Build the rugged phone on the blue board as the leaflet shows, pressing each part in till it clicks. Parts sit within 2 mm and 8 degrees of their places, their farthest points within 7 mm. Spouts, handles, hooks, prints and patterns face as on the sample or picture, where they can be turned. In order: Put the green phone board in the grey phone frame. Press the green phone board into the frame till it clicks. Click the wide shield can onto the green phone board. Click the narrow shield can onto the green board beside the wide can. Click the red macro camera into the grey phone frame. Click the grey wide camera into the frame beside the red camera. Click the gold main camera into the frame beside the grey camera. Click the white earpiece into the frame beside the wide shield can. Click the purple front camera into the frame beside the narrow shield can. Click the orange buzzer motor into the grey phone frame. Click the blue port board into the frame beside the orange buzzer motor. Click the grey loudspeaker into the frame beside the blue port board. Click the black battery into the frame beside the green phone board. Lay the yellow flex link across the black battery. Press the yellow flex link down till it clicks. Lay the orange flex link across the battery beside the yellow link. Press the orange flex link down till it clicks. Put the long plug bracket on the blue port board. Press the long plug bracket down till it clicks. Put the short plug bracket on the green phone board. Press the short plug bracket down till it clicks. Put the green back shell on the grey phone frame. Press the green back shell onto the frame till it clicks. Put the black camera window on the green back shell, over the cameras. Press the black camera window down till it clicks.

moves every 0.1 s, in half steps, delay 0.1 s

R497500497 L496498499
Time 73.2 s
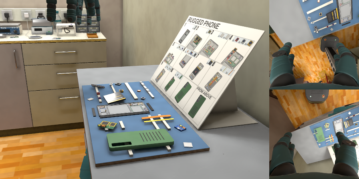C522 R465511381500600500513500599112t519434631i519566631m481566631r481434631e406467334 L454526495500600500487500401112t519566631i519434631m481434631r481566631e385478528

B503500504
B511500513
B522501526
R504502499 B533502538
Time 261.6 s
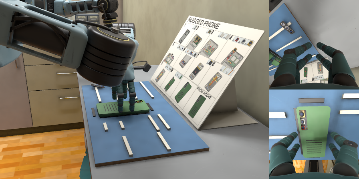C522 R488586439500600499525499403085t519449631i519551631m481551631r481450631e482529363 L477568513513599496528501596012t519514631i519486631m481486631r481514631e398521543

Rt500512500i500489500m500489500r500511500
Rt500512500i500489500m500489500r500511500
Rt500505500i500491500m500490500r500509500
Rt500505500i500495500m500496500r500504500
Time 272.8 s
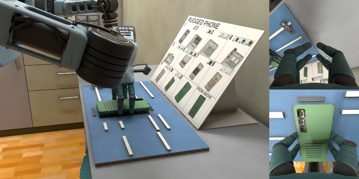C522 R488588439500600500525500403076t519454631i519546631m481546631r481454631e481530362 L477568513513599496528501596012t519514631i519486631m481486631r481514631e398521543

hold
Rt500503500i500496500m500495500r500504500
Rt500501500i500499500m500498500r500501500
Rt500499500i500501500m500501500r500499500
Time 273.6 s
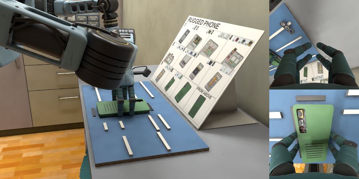C522 R488590439500600500525500403082t519450631i519549631m481549631r481451631e481530362 L477568513513599496528501596012t519514631i519486631m481486631r481514631e398521542

hold
R498498499
R498490499
R498482499i500501500
R498478499t500499500
R499478497
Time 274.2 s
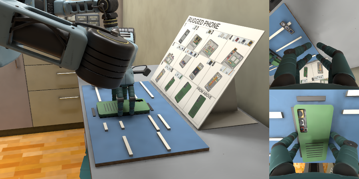C522 R488589439500600500525500403085t519449631i519550631m481551631r481449631e481530362 L477568513513599496528501596012t519514631i519486631m481486631r481514631e398521543

R499484497
R499490497
hold
hold
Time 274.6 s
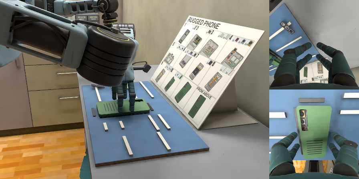C522 R488586439500600500525500403086t519449631i519551631m481551631r481449631e482529362 L477568513513599496528501596012t519514631i519486631m481486631r481514631e398521543

Rt500506500i500495500m500494500r500505500
R497498497t500512500i500489500m500488500r500511500
Rt500512500i500489500m500488500r500511500
Rt500511500i500489500m500488500r500511500
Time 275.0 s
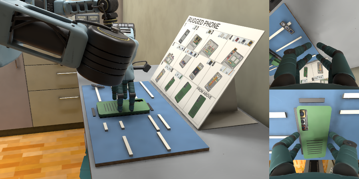C522 R488586439500600500525500403068t519459631i519543631m481542631r481458631e482529362 L477568513513599496528501596012t519514631i519486631m481486631r481514631e398521543

Rt500505500i500490500m500495500r500509500
Rt500505500i500496500m500495500r500505500
Rt500504500i500496500m500496500r500504500
Rt500504499i500495499m500494499r500505499
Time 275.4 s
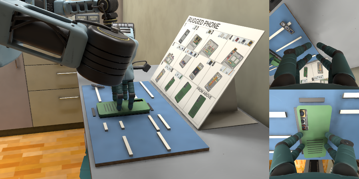C522 R488586439500600500525500403055t519464631i519536631m481536631r481465631e482529362 L477568513513599496528501596012t519514631i519486631m481486631r481514631e398521543

Rt500504499i500493499m500493499r500506499
Rr500506499
Rt500503500
R499502496t500502500i500499500m500499500r500503500
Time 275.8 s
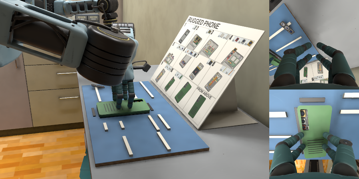C522 R487586439500600500525500403047t519467631i519530631m481529630r481467631e482529362 L477568513513599495528501596012t519514631i519486631m481486631r481514631e398521543

R499506496t500501500i500502500m500502500r500501500
R499508496i500503500
R499510496t500500501i500503500m500503500r500501500
R499514496i500503500r500499500
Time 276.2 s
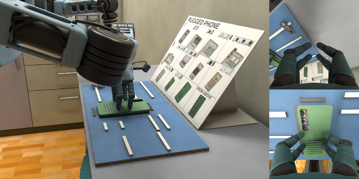C522 R487586439500600501525501403048t519467631i519531631m481531630r481467631e482529362 L477568513513599496528501596012t519514631i519486631m481486631r481514631e398521543

R501518496
R501524496t500499500m500502501
R501528496
R499528496
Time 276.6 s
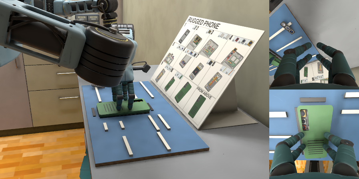C522 R487586439500600502525502403049t518467630i519533631m481533631r481468630e482529362 L477568513514599496528501596012t519514631i519486631m481486631r481514631e398521542

R500528494t500500501i500499500m500499500r500500501
Rt500501501i500498500m500497500r500501501
hold
Rt500500501
Rm500498500r500500501
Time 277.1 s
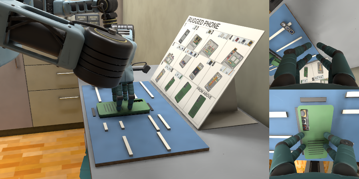C522 R487587439500600503525503403047t518468630i519531631m481533631r481468630e482529361 L477568513514599496528501596012t519514631i519486631m481486631r481514631e399521542

Rt500499501i500501500m500499500r500499501
hold
Ri500502500r500498501
R500528494
R500530494
R500532494i500499500m500498500r500500501
Rt500501501i500498500m500497500r500501501
Ri500497500m500496500r500502501
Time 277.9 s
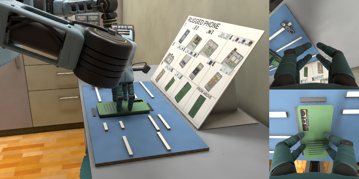C522 R487587439500600503525503403049t518467630i519533631m481533631r481468630e482529361 L476568513514599496528500596012t519514631i519486631m481486631r481514631e399521542

R502532494
hold
Rt500500501i500501500m500498500r500500501
hold
Rt500499501i500502500m500499500r500499501
hold
Ri500502500
hold
R502522492i500501500
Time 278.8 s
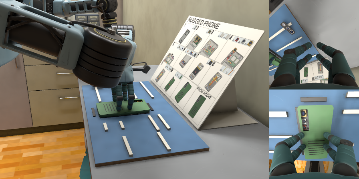C522 R487587439500600503525503403048t518468630i519532630m481533630r481468629e482529362 L476568513514599496528500596012t519514631i519486631m481486631r481514631e399521542

R502510492t500500501i500499500m500497500r500501501
R502496494t500501501i500497500m500496500r500502501
R502482494t500502501m500496500r500503501
R500480494
R497480495t500501500i500499500m500499500r500502500
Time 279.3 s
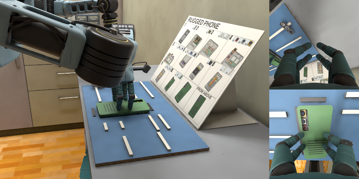C522 R488586439500600501525501403047t518467631i519530631m481530631r481468630e482529362 L477568513513599495528501596012t519514631i519486631m481486631r481514631e399521542

Rt500499500i500503500m500504500r500498500
Rr500497501
hold
R501500498
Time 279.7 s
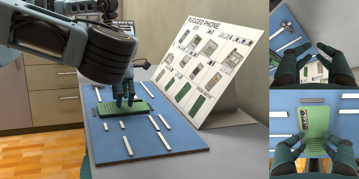C522 R487584439500600500525500403049t518467631i519532631m481532631r481467631e482528362 L477568513513599496528501596012t519514631i519486631m481486631r481514631e398521543

hold
hold
R499498496502500501500t500497501i500503501m500503501r500498500
R497498495504498501500t500486501i500515501m500515501r500486500
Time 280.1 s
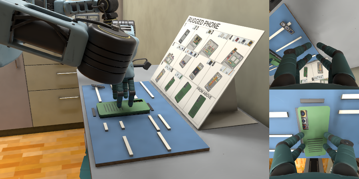C522 R488584439500600500525500403050t518467631i519533631m481533631r481466631e482528362 L477568513513599496528501596012t519514631i519486631m481486631r481514631e398521543

R497500495506498502500t500482500i500519500m500518500r500482500
R499500496508498502500 L499498497
R499500496508498501500
R500500494508498501500
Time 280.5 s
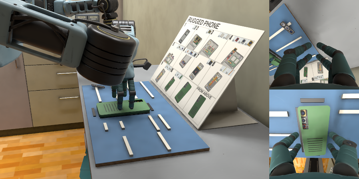C522 R488584439499600503526503403084t518449631i519550631m481549631r481451632e482528360 L477568513513599496528501596012t519514631i519486631m481486631r481514631e398521543

R500500494508498502500m500502500
R500502494506498502500
R499502496504498501500
hold
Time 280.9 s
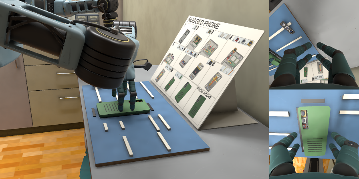C522 R488584438498600506527507404087t518448631i519552631m481552631r481449631e482528358 L477568513513599496528501596012t519514631i519486631m481486631r481514631e398521543

hold
hold
R499506497
R499514497
R499522497
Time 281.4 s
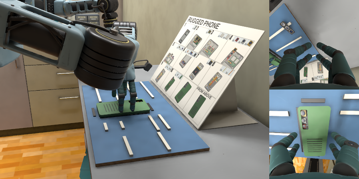C522 R488584438498600507527507404087t518448631i519552631m481552631r481449631e482529358 L477568513513599496528501596012t519514631i519486631m481486631r481514631e398521543

R500524500
R500522500
R498516499
R499512497
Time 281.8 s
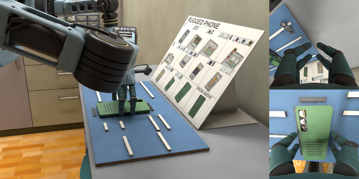C522 R488588438498600507527507404087t518448631i519552631m481552631r481449631e481530358 L477568513513599496528501596012t519514631i519486631m481486631r481514631e398521543

hold
hold
hold
Rt500506500i500494500m500494500r500505500
Rt500510500m500489500r500510500
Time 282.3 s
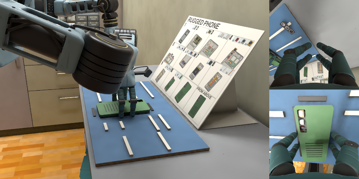C522 R488589438498600507527507404087t518448631i519552631m481552631r481449631e481531358 L477568513513599496528501596012t519514631i519486631m481486631r481514631e398521543

Rt500505500i500494500m500495500
Rt500499500i500494500m500499500r500504500
Rt500502500i500496500m500496500r500502500
Rt500505500i500493501m500492501r500505500
hold
Rr500506500
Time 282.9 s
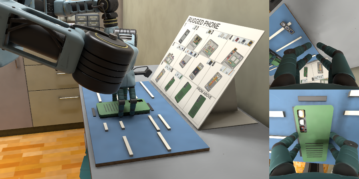C522 R488589438498600507527507404076t518454631i519546631m481546631r481454631e481531358 L477568513513599496528501596012t519514631i519486631m481486631r481514631e398521543

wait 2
R499496497m500493500
R499494497
R498490499
R497490501498500499500
R497490503494502498500
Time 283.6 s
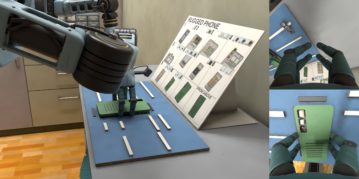C522 R488589438498600507527507404076t518454631i519546631m481546631r481454631e481530358 L477568513513599496528501596012t519514631i519486631m481486631r481514631e398521543

R496494505492504498500
R496496505492504498500
R496498505492504498500
R497498503492502498500
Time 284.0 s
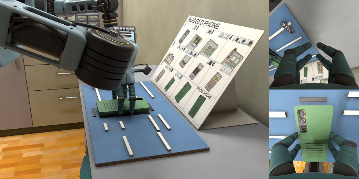C522 R488588439499600503526503403076t518454631i519546631m481546631r481454631e482530362 L477568513513599496528501596012t519514631i519486631m481486631r481514631e398521543

R497500501494502498500
R497500501
hold
hold
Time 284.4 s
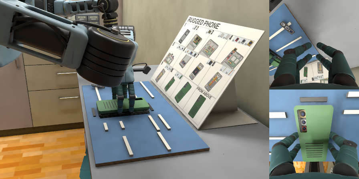C522 R488588440500600500525500403076t518454631i519546631m481546631r481454631e482529363 L477568513513599496528501596012t519514631i519486631m481486631r481514631e398521543

R499498497
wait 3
R499502497
R499504497
R499506497
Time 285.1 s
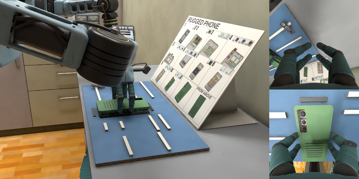C522 R488588440500600500525500403076t518454631i519546631m481546631r481454631e482529363 L477568513513599496528501596012t519514631i519486631m481486631r481514631e398521542

R499506497
R499506497
R499506497
hold
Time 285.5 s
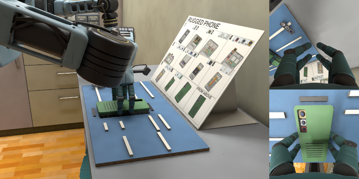C522 R488589440500600500525500403076t518454631i519546631m481546631r481454631e481530363 L477568513513599496528501596012t519514631i519486631m481486631r481514631e398521543

Rt500503500i500496500m500495500r500505500
Rt500501500i500499500m500498500r500502500
Rt500499500i500501500m500501500r500499500
Rt500497500i500503500m500503500r500497500
Rt500495500i500504500m500504500r500495500
Rr500496500
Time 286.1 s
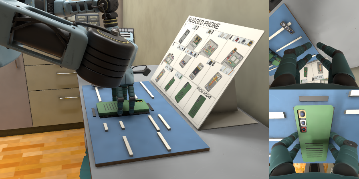C522 R488589440500600500525500403079t518453631i519548631m481548631r481453631e481530364 L477568513513599496528501596012t519514631i519486631m481486631r481514631e398521543

Rm500502500
hold
R499498497
R499492497
R499484497
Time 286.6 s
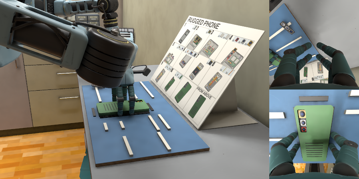C522 R488589440500600500525500403086t518449631i519551631m481551631r481449631e481530363 L477568513513599496528501596012t519514631i519486631m481486631r481514631e398521543

R499478497
R499478497
R499482497
hold
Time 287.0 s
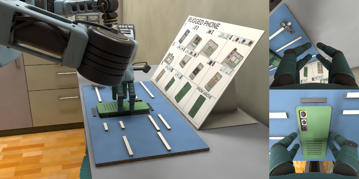C522 R488586440500600500524500403086t518449631i519551631m481551631r481449631e482529363 L477568513513599496528501596012t519514631i519486631m481486631r481514631e398521543

hold
hold
Rt500507500i500494500m500494500r500506500
Rt500513500i500488500m500488500r500512500
Rt500513500i500488500r500512500
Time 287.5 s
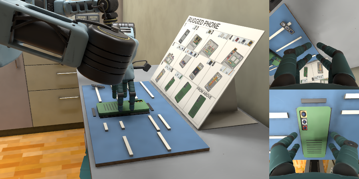C522 R488585440500600500524500403084t518450631i519550631m481550631r481450631e482528363 L477568513513599496528501596012t519514631i519486631m481486631r481514631e398521543

Rt500512500i500488500m500489500r500512500
Rt500505500i500495500m500495500r500505500
Rt500504500i500495500m500495500r500505500
Rt500501500i500498500m500498500r500502500
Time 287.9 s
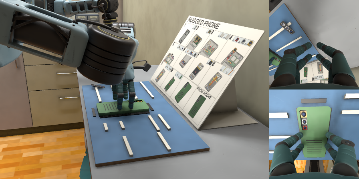C522 R488585440500600500525500403056t518465631i519537631m481538631r481463631e482528363 L477568513513599496528501596012t519514631i519486631m481486631r481514631e398521542

Rt500504499i500494499m500494499r500506499
Rt500501500i500498500m500497500r500502500
Rt500504500i500495500m500495500r500505500
Rt500499500i500500501m500500501r500500501
R499502497t500499500i500501500m500501500r500499500
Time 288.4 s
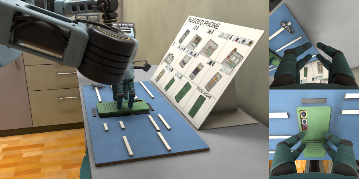C522 R488585440500600500525500403047t518469631i519531631m481532631r481468631e482528363 L477568513513599496528501596012t519514631i519486631m481486631r481514631e398521542

R499506497
R499508497
R498508499
R498510499
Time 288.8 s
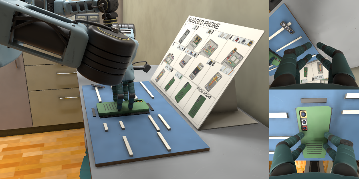C522 R488586440500600500525500403050t518467631i519533631m481533631r481467631e482529363 L477568513513599496528501596012t519514631i519486631m481486631r481514631e398521542

R499512497
R499518497m500499500
R499522497i500499500
hold
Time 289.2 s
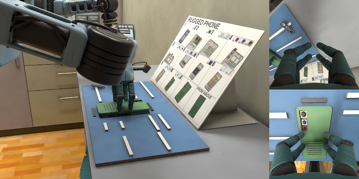C522 R488587440500600500525500403050t518467631i519534631m481534631r481467631e482529364 L477568513514599496528501596012t519514631i519486631m481486631r481514631e398521542

R499522496
Rt500499501r500500501
hold
Ri500498501m500498501
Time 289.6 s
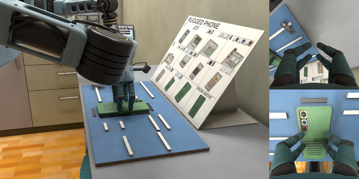C522 R488587440500600500525500403050t518467631i519534630m481534630r481467631e482529364 L477568513513599496528501596012t519514631i519486631m481486631r481514631e399521542

Rt501499501
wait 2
R499508497
R499498497i500498501m500498501
R499490497
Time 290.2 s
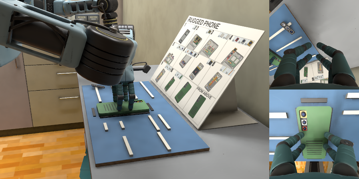C522 R488587440500600500525500403050t519467631i519533631m481533631r481467631e482529364 L477568513513599496528501596012t519514631i519486631m481486631r481514631e399521542

R499484496500502500500
R499482489
R500484479i500501500m500501500
R506486460t499501499i500501499
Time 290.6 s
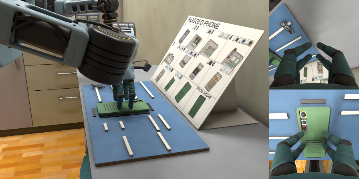C522 R488585439500600500524500403049t519466632i519532632m481532632r481467631e482528363 L477568513513599496528501596012t519514631i519486631m481486631r481514631e398521543

R514484437
R522478410
R527472389
R530468373
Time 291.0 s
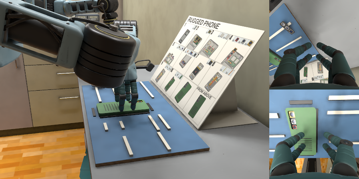C522 R491582427500600500524500403049t518467631i519533631m481533632r481467631e482526351 L477568513513599495528501596012t519514631i519486631m481486631r481514631e398521543

R531466363 L497498497
R531466357 L493498489499494502500
R534466353 L489500482499486504500
R534466353 L480502462498472506500
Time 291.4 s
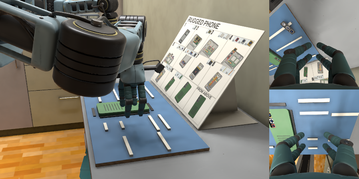C522 R495577409501600501524501403049t518467631i519533631m481533632r481467631e479523336 L477568512513599495526501596012t519514631i519486631m481486631r481514631e398521543

R534466353 L471508447497460510500
R533466357 L463522432498450512500
R530466365 L460538427500446515500
R527470383 L459554424502444515500
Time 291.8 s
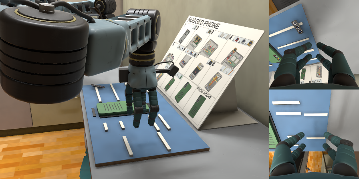C522 R501572386500600501524501403049t518467631i519533631m481533632r481467631e469517318 L472570504509600497505503600012t519514631i519486631m481486631r481514631e400522542

R522476402 L462562427504448514500
R517482428 L468556442505456512500
R509488451 L476546457503468509500
R505492472 L485528474
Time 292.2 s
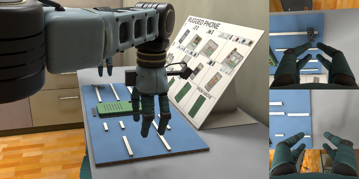C522 R505568371500600501524501403049t518467631i519533631m481533632r481467631e461513309 L467579494502600500478500598012t519514631i519486631m481486631r481514631e404529539

hold
L495506496500496500500
hold
hold
